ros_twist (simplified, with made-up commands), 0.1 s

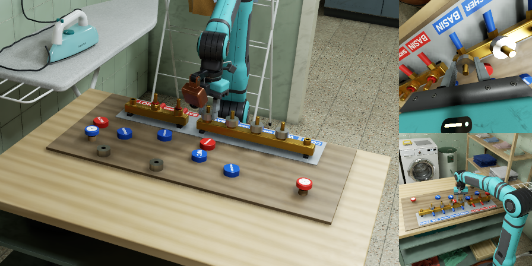R 571 165 84, 0 0 -100, 10 100 0, 39. Base. Camera 2171 1005 1004, -77 -42 -48, -50 86 6

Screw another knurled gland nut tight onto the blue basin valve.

twist: {linear: {x: 0.008, y: 0.002, z: -0.001}, angular: {x: 0.02, y: 0.07, z: -2.00}}
gripper: {position: 0.029}
cmd_vel: {linear: {x: 0.000, y: 0.000}, angular: {z: 0.00}}
